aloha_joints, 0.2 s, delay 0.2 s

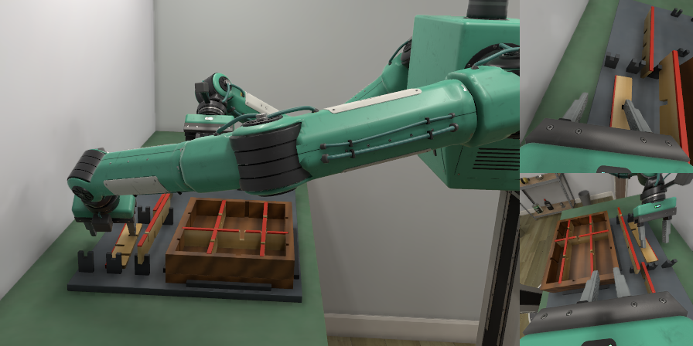R joints 38 32 -29 102 -94 84 -45, 586 -115 144, 2 76 -65, 100 -3 0, 27. L joints 78 16 -97 50 -54 55 -70, 762 16 32, 2 -64 -77, -100 -3 0, 68. Torso joints 658. Base. Camera 476 1137 510, -1 -96 -29, -100 0 4
[1.358, 0.277, -1.690, 0.876, -0.939, 0.953, -1.226, 0.62, 0.666, 0.558, -0.504, 1.782, -1.636, 1.467, -0.782, 0.24, 0.658, 0.000, 0.000, 0.000]

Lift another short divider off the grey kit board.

[1.354, 0.253, -1.684, 0.824, -0.937, 0.970, -1.250, 0.26, 0.667, 0.557, -0.504, 1.780, -1.635, 1.467, -0.782, 0.24, 0.658, 0.000, 0.000, 0.000]
